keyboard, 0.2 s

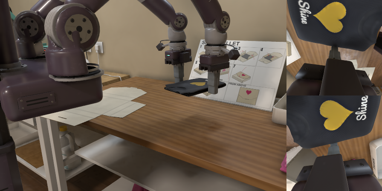R 227 252 850, -1 100 1, 82 1 57, 0. L 129 251 982, 3 100 -1, -82 2 -57, 0. Base. Camera 397, -1 29 96, 100 4 0

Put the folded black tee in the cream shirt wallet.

B -29 49 -5.0
